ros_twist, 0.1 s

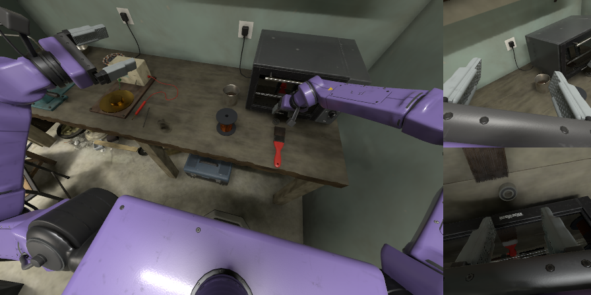R 651 -134 835, 42 16 -89, -10 99 13, 64. L 438 370 1144, 89 -45 -7, -43 -79 -43, 94. Camera 115 17 1338, 49 12 -86, 25 -97 0

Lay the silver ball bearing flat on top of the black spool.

right_twist: {linear: {x: 0.021, y: -0.002, z: -0.026}, angular: {x: -0.18, y: -0.17, z: 0.15}}
right_gripper: {position: 0.064}
left_twist: {linear: {x: 0.000, y: 0.000, z: 0.000}, angular: {x: 0.00, y: 0.00, z: 0.00}}
left_gripper: {position: 0.094}
